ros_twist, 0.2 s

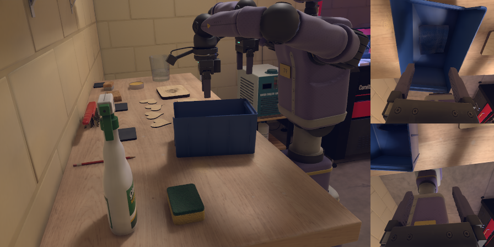R 219 -63 212, 0 0 -100, 0 -100 0, 68. L 376 33 178, 0 0 -100, -18 -98 0, 60. Camera 598 838 408, -18 -91 -37, -98 21 -5

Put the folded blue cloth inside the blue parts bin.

finished: true
